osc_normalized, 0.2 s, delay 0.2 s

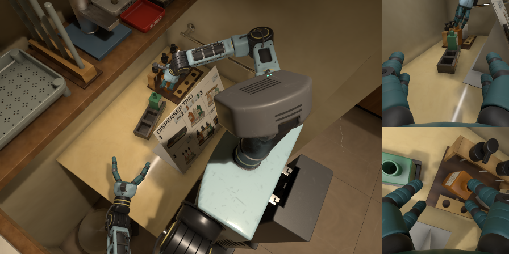R 523 -325 164, 42 -8 -90, 36 -90 25, 62, tips 19 -40 131, 19 39 131, -19 39 131, -19 -39 131. L 408 97 164, 44 -90 -7, -89 -43 -13, 112, tips 19 66 131, 19 -66 131, -19 -66 131, -19 66 131. Base. Camera 85 240 1099, 20 -40 -90, -85 -52 4

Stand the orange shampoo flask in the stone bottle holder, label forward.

[0.017, -0.042, 0.007, 0.087, 0.009, -0.200, -0.12, 0.000, 0.000, 0.000, 0.000, 0.000, 0.000, 0.000, 0.000, 0.000, 0.000, 0.000, 0.000, 0.000, 0.000, 0.000, 0.000, 0.000, 0.000, -1.00, 0.000, 0.000, 0.000, 0.000, 0.000, 0.000, 0.000, 0.000, 0.000, 0.000, 0.000, 0.000, 0.000, 0.000, 0.000]
